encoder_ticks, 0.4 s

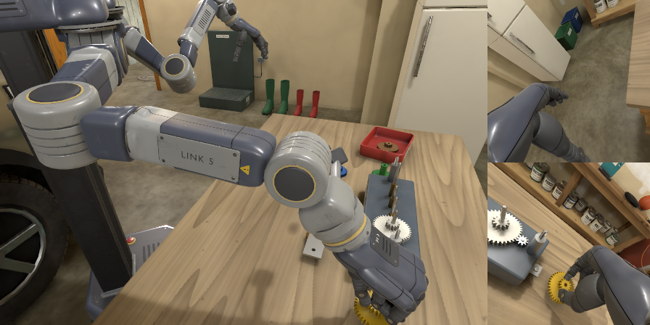R joints 90 84 -93 53 83 -46 7, 406 -745 47, 1 -1 -100, 74 -67 2, 6, tips 15 32 124, 16 62 126, 7 43 65, -10 41 58, -21 40 53. L joints -47 70 51 99 -49 -98 -28, 542 133 187, 0 0 -100, -100 0 0, 96, tips 15 12 123, 21 -106 124, 4 -106 125, -13 -107 122, -28 -104 102. Torso joints 532. Base. Camera 174 -912 429, 25 81 -53, 95 -32 -5
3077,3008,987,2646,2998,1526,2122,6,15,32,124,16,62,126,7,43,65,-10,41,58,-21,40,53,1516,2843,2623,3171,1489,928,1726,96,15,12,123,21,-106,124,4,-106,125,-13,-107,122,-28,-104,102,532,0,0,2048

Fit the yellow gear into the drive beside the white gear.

3064,3123,1013,2683,3044,1434,2172,0,16,41,122,17,53,124,7,44,63,-11,43,55,-21,41,51,1517,2856,2621,3166,1479,925,1723,96,15,12,123,21,-106,124,4,-106,125,-13,-107,122,-28,-104,102,526,0,0,2048
